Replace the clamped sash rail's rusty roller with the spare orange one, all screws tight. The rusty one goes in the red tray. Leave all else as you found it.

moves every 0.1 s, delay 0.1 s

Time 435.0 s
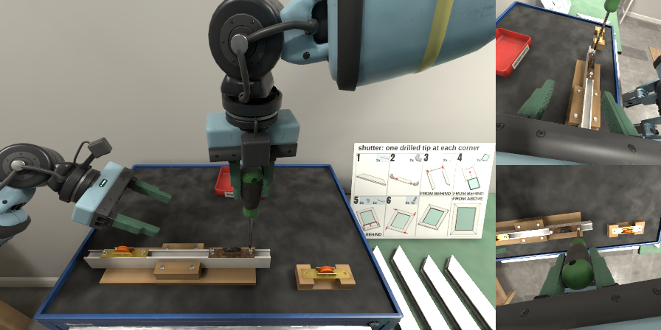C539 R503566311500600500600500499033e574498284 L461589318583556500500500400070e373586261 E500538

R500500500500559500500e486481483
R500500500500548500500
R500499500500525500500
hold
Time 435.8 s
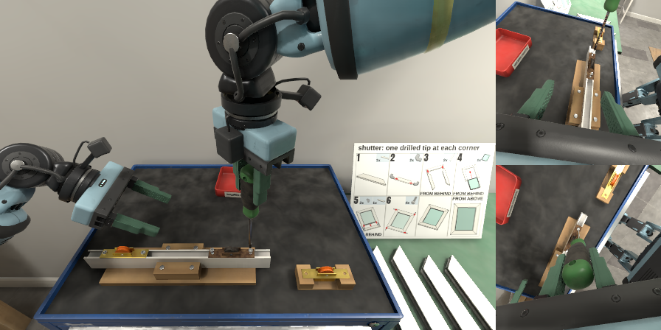C539 R503566311500600500563500422033e569489277 L461588318583556500500500400070e373586261 E500538

R501505500500500499500
R501508500
R500509500500496500500
R500506500500476501500
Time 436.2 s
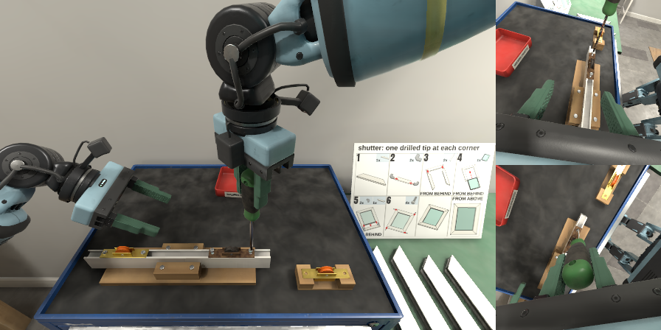C539 R503568311501600500563500422033e568490278 L461588318583556500500500400070e373586261 E500538

R500503500500455500500
R500503500499445500500
R500503501499442500500
R501503500499442501500e511518516
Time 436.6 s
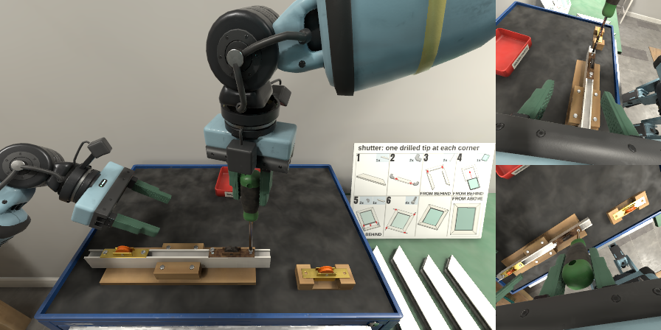C539 R503568311501600501598500478033e572495283 L461589318583556500500500400070e373586261 E500538

R501503500499442501500
R500503500499441500500
R500503500499442500500e505518512
R501503500499443500500
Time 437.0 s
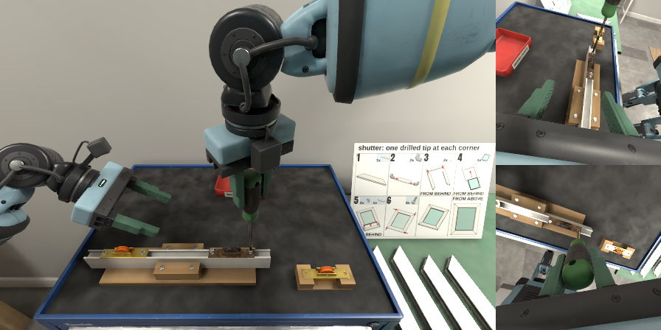C539 R503568311500600501580499561033e576503288 L461588318583556500500500400070e372586261 E500538

R501503500499442500500
R501503500499442500500
R501503500499443500500e503517509
R501503500499442500500
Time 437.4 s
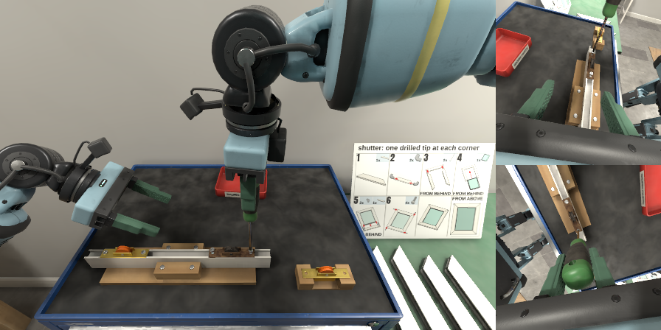C539 R503568311499600501505499600033e578511293 L461589318583556500500500400070e373586261 E500538

R501503500499442500500
R501503501499442500500e501515507
R501503501499442500500
R500503500500442500500
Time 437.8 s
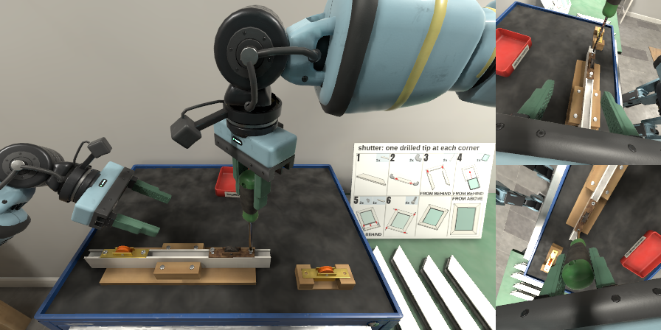C539 R503568311499600500427500568033e579517296 L461588318583556500500500400070e373586261 E500538

R500503500500442500500
R500503501500442500500e499513505
R501503501500443500500
R500503500500442500500
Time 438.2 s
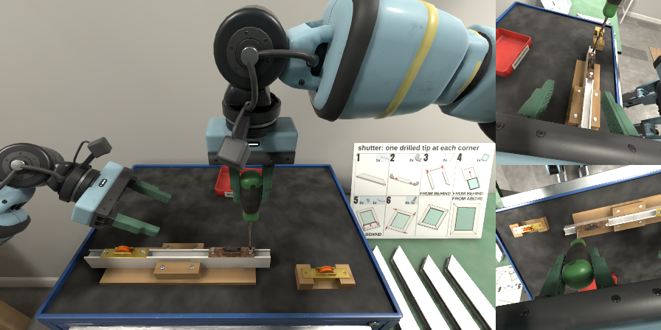C539 R503568311500600500401500488033e578523299 L461588318583556500500500400070e373586261 E500538

R500502501500446500500
R500497501500467500500
R500491501500488500500
R500491500e500492498
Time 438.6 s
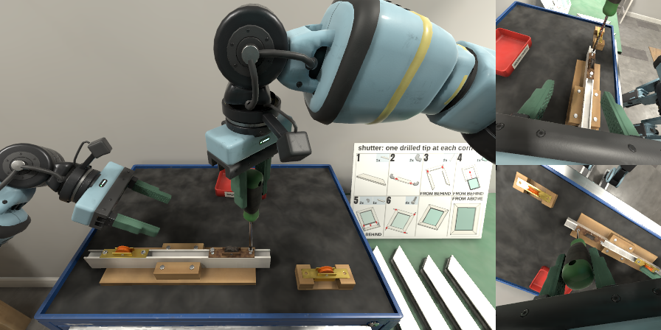C539 R503567311500600499426500433033e578528300 L461589318583556500500500400070e373586261 E500538

hold
hold
hold
hold
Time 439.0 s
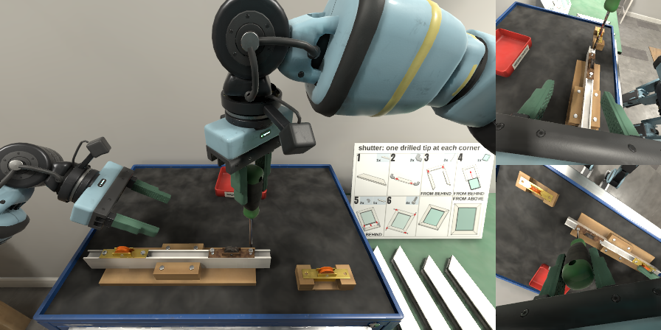C539 R503565310500600500426500432033e578526300 L461588318583556500500500400070e372586261 E500538

hold
hold
R500500501
hold
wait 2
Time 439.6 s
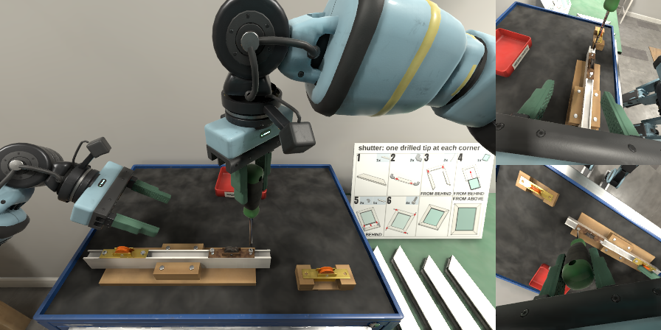C539 R503565311500600500426500432033e578526300 L461588318583556500500500400070e372586261 E500538

R500490500
R502480500 L502501500500500501470
R510475501e507478490 L510502497
R520476503e516478488 L519505494500500502500
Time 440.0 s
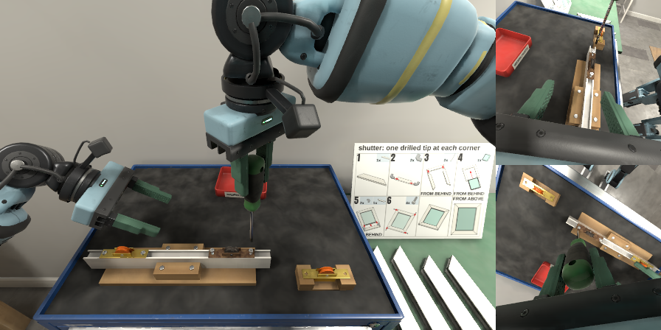C539 R504560311500600500427500432033e577524299 L462589318583556500500500400063e373586261 E500538

R533484504e528492490 L527506492500500503500
R545495506e538504491 L531508492500500503500
R549499507e542506488 L531507492500500503500
R550500507e541508487 L531507491500500503500
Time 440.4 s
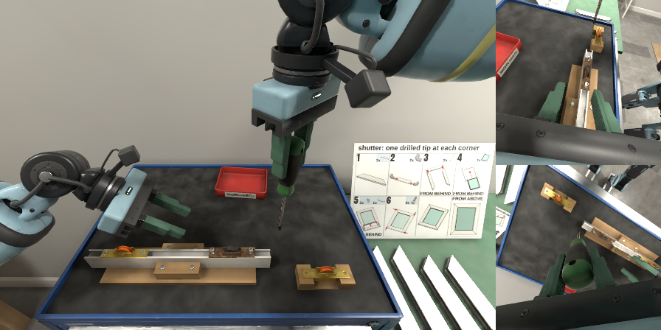C539 R520554313500600500426500432033e589519294 L473592315580559500500500400040e377589266 E500538

R549500506e539509485 L530508491500500503500
R549500506e537509483 L529507491500500503500
R549499507e535509481 L525505493500500503500
R549501507e532512482 L518505494500500502500
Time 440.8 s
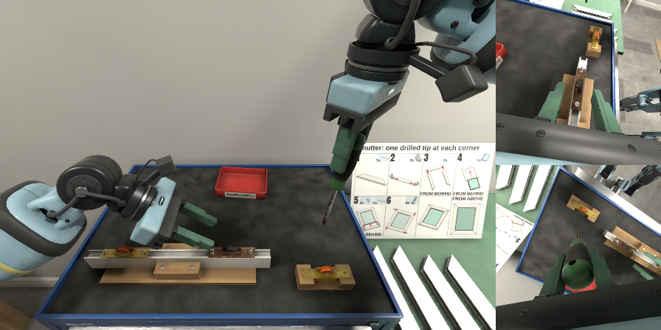C539 R542554316500600500426500432033e607523287 L486595310578563500499500400040e384591272 E500538

R549500507e530510480 L509502497
R547500506e527509480 L503501499
R539500505e521507483
R529500504e514505488
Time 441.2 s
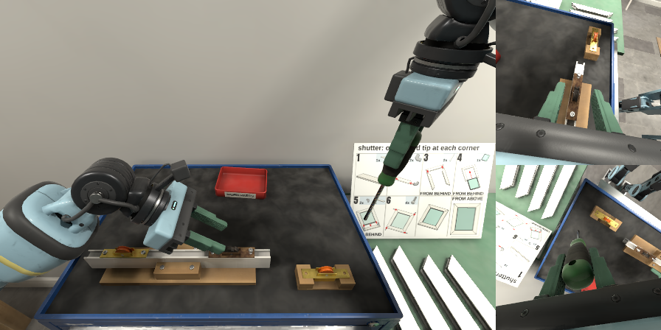C539 R562555318500600500426500432033e620528279 L490596309577564500500500400040e387592275 E500538

R515499502
L499500500
R500500500
hold
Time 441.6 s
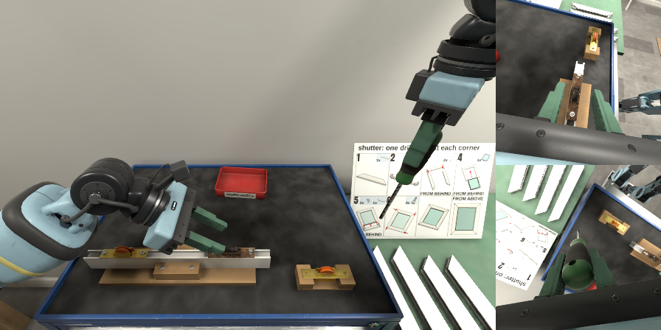C539 R568555319500600500426500432033e624529275 L490596309577564500500500400040e387592275 E500538

L501501500500500500490
L508508500
L514515500500500501486
L512517500
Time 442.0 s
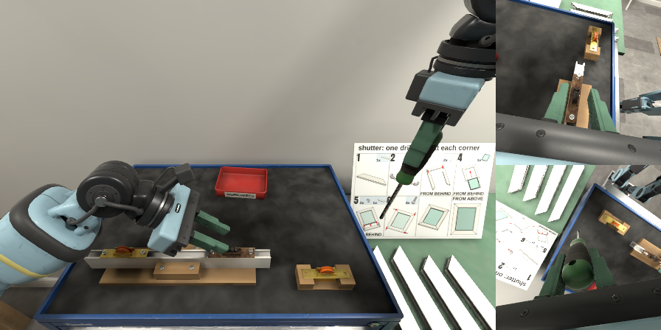C539 R568555319500600500426500432033e624529275 L492598309577564499499500400026e388593275 E500538

L507515500
L503514499
L501512499
L500507500500501500500
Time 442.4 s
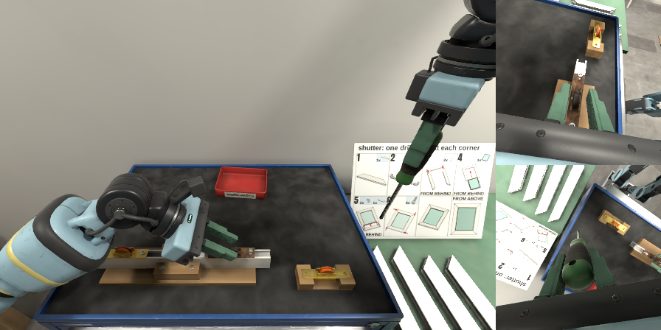C539 R568555319500600500426500432033e624529275 L495605309576565500500500400026e391597275 E500538

hold
L500500500
L500500500500500500474
hold
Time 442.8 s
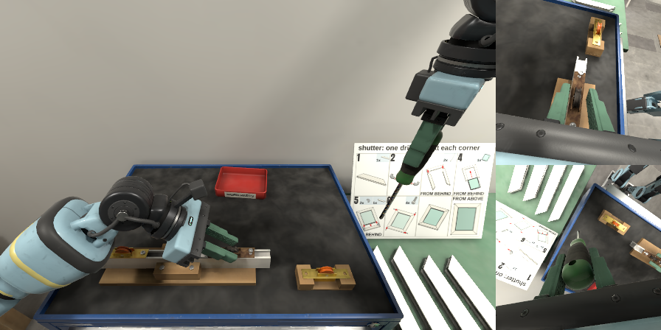C539 R568555319500600500426500432033e624529275 L495606309576565499499500400025e391597274 E500538

hold
hold
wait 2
L499496500
L500492500
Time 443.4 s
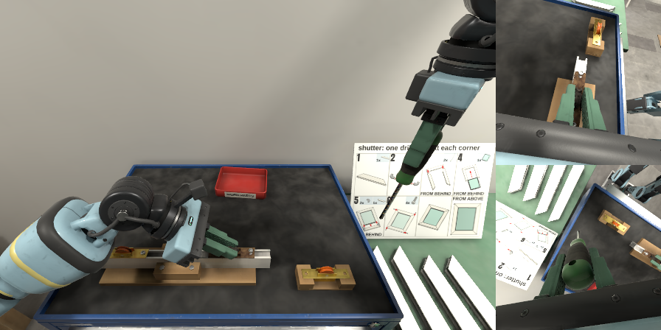C539 R568555319500600500426500432033e624529275 L495606309576565499499500400012e391597274 E500538

L500490500
L500491500
L500494500
hold
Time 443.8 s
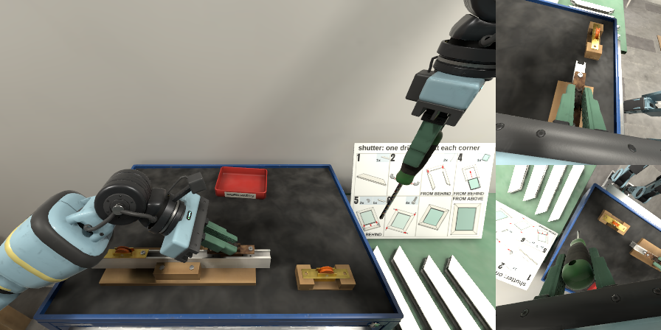C539 R568555319500600500426500432033e624529275 L495602309576565499499500400012e391596275 E500538

hold
hold
L491500500
L481500500
L475500500
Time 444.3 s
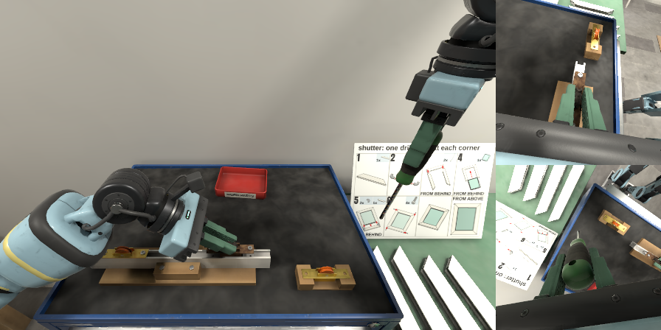C539 R568555319500600500426500432033e624529275 L493601309576565499499500400012e390595275 E500538

L472500499
L471500500
L472500500
L472501500
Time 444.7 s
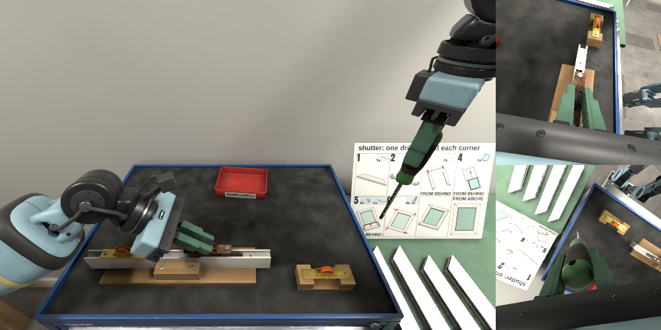C539 R568555319500600500426500432033e624529275 L482601309576565499499500400012e381592268 E500538

L472501500
L475502500
L481502500
L490503500
